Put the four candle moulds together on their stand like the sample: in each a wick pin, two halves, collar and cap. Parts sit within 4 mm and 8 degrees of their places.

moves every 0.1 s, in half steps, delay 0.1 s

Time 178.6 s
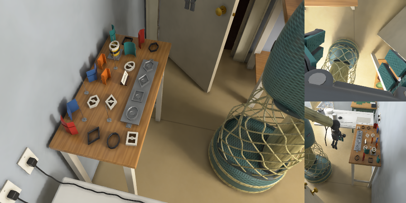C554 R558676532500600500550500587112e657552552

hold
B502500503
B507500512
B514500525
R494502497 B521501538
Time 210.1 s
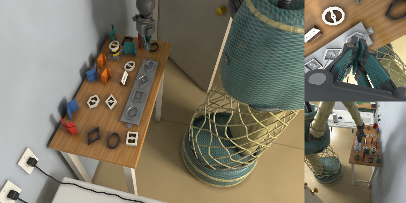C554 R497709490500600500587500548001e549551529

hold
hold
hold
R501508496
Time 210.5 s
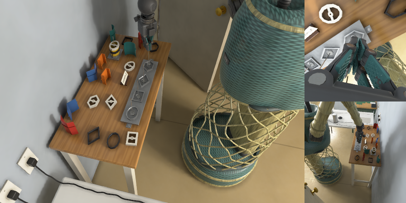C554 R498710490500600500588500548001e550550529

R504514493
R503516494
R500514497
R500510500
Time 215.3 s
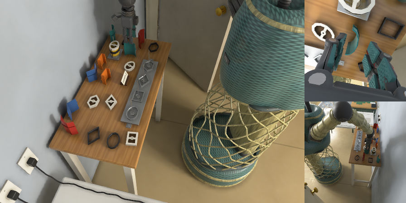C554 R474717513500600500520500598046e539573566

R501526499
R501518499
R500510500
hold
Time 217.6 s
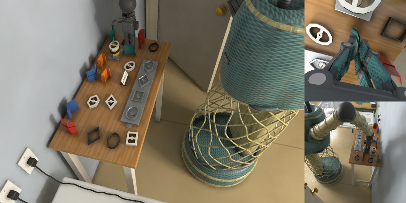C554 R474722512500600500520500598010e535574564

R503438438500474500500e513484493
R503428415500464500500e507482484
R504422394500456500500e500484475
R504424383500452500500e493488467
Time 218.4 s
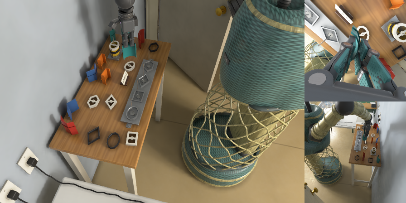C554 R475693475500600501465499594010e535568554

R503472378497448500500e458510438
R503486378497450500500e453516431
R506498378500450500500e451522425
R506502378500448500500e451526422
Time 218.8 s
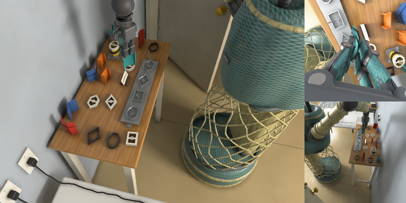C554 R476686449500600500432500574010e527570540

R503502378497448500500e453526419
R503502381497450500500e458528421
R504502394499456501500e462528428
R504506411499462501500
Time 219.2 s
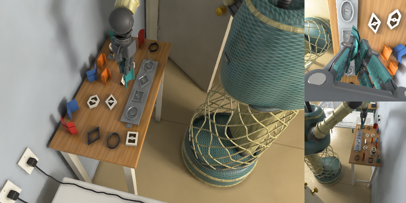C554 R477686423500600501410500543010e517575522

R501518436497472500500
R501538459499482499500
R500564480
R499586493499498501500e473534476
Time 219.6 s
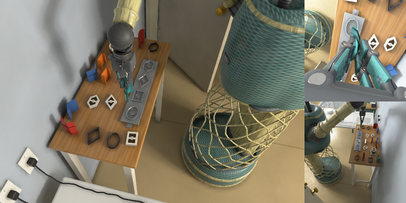C554 R477690408500600500403500522010e511581511

R500592500e472538480
R500584503e476534479
R499560501500500500500e484524484
R501536499e492516489
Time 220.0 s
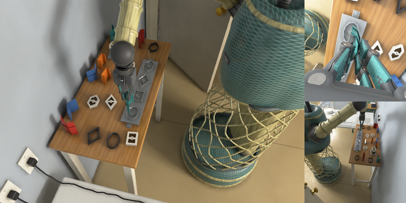C554 R477708407500600500402500521010e505588505

R500516500e496506496
R501504501e499500499
Re500498500
hold
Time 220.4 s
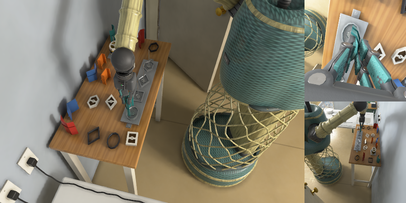C554 R477714407500600500402500521010e504590504

hold
R501508501500502500500
R501516504500506500500
R501520501
R501518501
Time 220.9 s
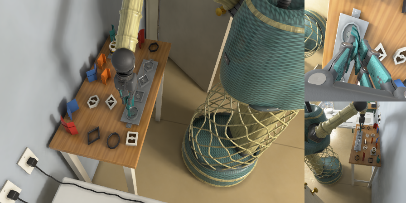C554 R477715408500600500403500523010e504590503

R501514501
R500510500
R500510500
R500510500
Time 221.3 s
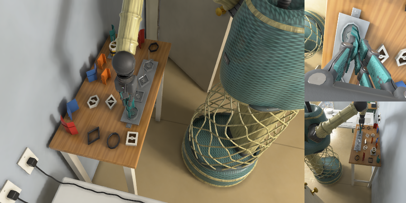C554 R477718408500600500403500524010e503591502

R500508500
R500504500
R500502500
hold
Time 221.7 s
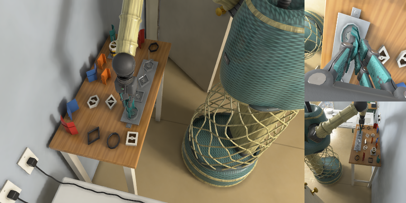C554 R477720408500600500403500524010e503592502

hold
R500502500499500501510
R500502500499500501508
hold
hold
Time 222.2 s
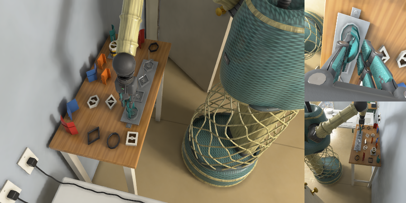C554 R477721408500600499403500524020e503592502

hold
hold
hold
hold
R501486499e501498504
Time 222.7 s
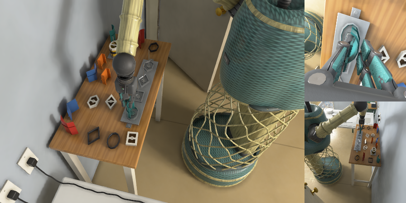C554 R477721408500600499403500524018e503592502

R501470499e506492511
R501448501e514480517
R501434501e518472518
R500438500e517476517
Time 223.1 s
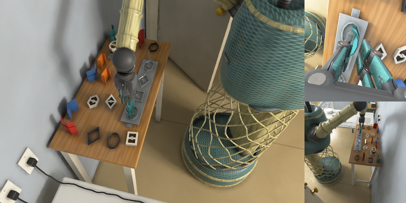C554 R477713408499600499403500524018e504590504

R499456499501502499500e510484510
R489480494501510499500e504496496
R475494489500520500500e500500483
R453504482500538500500e497506469
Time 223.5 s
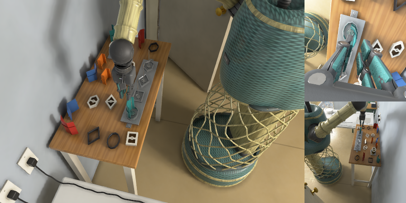C554 R476705407500600500404500529018e507586506

R434504473500554500528e494510455
R415506463500568500500e492518441
R402508459500580500500e492524429
R395510458500584500500e490530422
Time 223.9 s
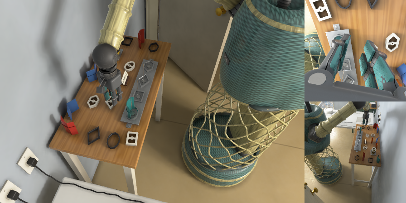C554 R460706401500600500425500566043e506588497

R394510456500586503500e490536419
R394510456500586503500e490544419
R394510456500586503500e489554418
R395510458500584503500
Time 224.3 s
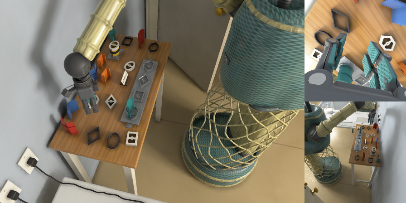C554 R437708392501600500479500598046e503597480

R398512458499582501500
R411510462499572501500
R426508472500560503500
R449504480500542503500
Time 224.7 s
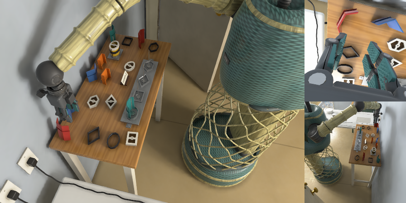C554 R417710384501600500535500594046e500612463

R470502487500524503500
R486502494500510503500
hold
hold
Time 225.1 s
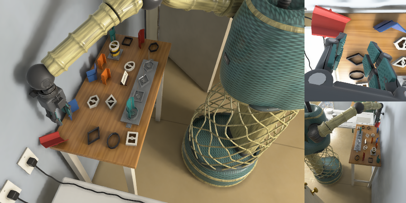C554 R411710382500600500550500587046e500621456

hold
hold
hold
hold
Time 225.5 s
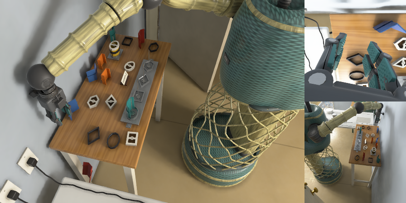C554 R411710382500600500550500587046e500620456

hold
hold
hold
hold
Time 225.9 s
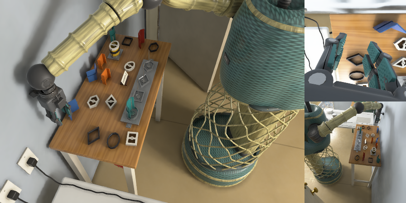C554 R411710382500600500550500587046e500620456

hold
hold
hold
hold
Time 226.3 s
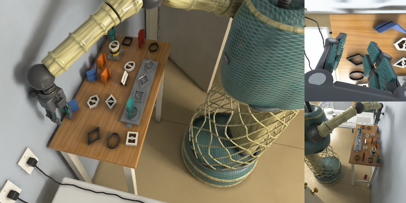C554 R411710382500600500550500587046e500620456

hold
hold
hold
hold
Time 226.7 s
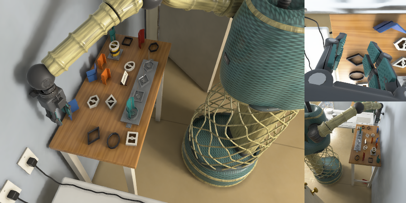C554 R411710382500600500550500587046e500620456

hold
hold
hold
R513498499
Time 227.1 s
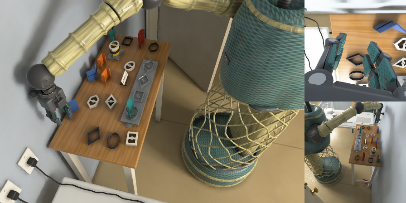C554 R411710382500600500550500587046e500620456

R527498496500500500540
R547498493500500500540e510462513
R558500490500500500540
R551502492500502500530
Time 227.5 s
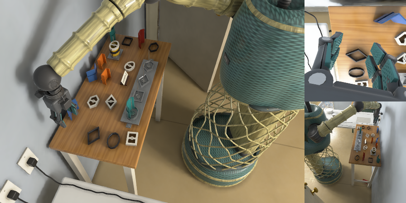C554 R418710380500600500550500587071e501615458

R534504494
R517504497
hold
hold
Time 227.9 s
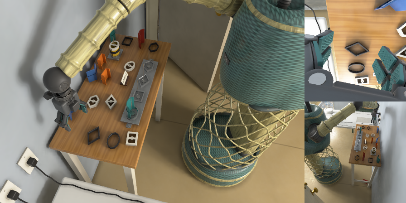C554 R425711379499600500550500586090e504609458

hold
hold
R510500493
R521500482
R540500466
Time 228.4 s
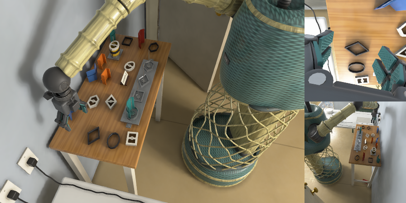C554 R425711379500600500550500586090e504609458

R558500451500498500520
R576500435e528482466
R588498424500500500500e533482459
R596500418e525490463
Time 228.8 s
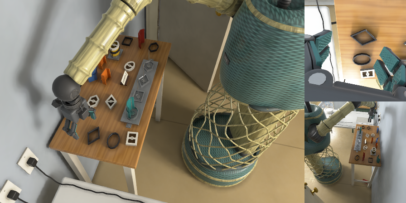C554 R437711369500600500550500587104e509605453

R596504418e511504475
R596516418e501520479
R591532421e496536476
R582556429e484556476
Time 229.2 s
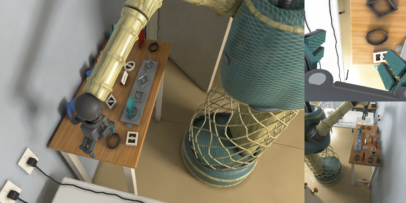C554 R457712351499600500550500587110e512606446

R567570442e477570480
R545562460e483558486
R525540477e489538492
R513516490e492520500
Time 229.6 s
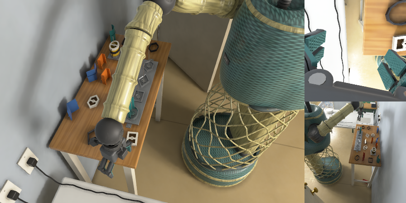C554 R471725338500600501550500587110e509618441

R506504497
hold
hold
hold
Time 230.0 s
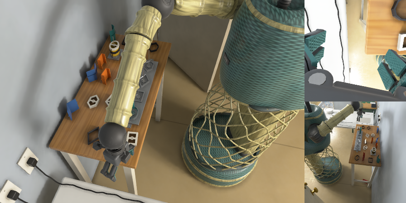C554 R473727337500600500550500587110e508621441

hold
R508500506500498500500
R521500513501496501500
R542498525503494503500
R561498535501490504500
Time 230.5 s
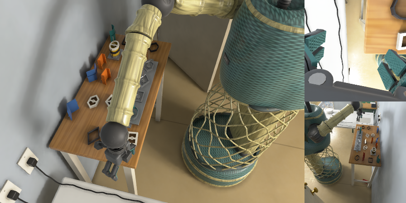C554 R475728338499600500549500587110e509619441

R581498547503484506500e513438527
R596500557504482507500e520432525
R603500561504482507500e530428521
R606500561503480506500e537428514
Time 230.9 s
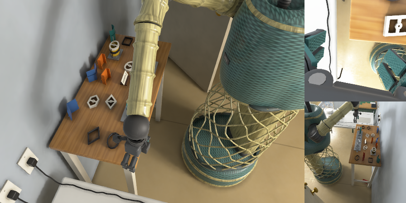C554 R491728347494600502540501592110e512605446

R607498562503480506500e541430510
R607500562504480507500e547434504
R607502562504480507500e528456511
R606506561504482507500e523466511
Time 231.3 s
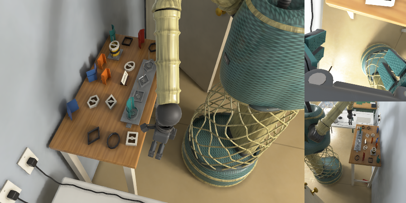C554 R514727361488599502526501597110e521590449

R603508561503482506500e524470504
R600512558503482506500e517480500
R590512548503484506500e507492499
R572512541501486504500e492508503
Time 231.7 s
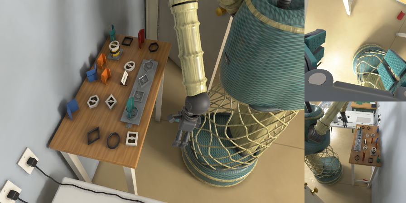C554 R536729373482598501512501599110e527583450

R548510528501490501500e490510501
R528506517501496501500e497504497
R514502506501498501500
hold
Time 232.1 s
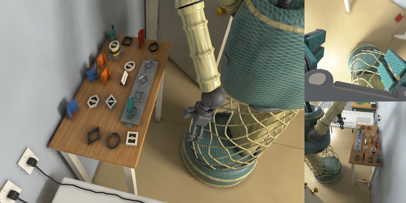C554 R548731380479598501505500600110e527583449

hold
hold
hold
Re483512508
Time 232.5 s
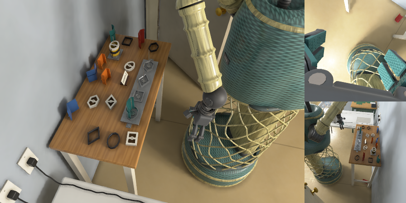C554 R548731380479598501504500600110e527583449

Re467526516
hold
hold
hold
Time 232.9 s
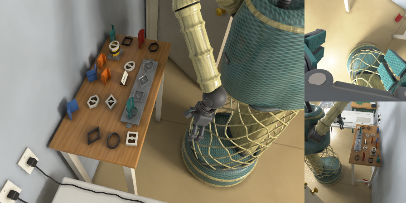C554 R548731380479598501504500600110e523586451

hold
hold
hold
B500500497
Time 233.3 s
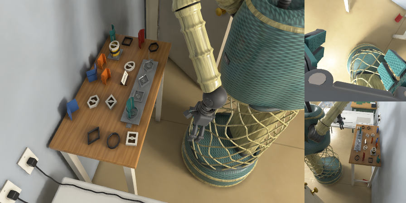C554 R548731380479598501504500600110e523586451

B499500491
B498500482
B498500473
B497500465
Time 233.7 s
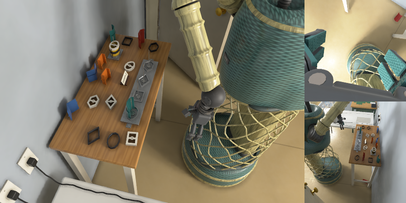C554 R547731382479598502507500600110e523586454

R499500501 B496500457
B496500450
B495500443
B494500437
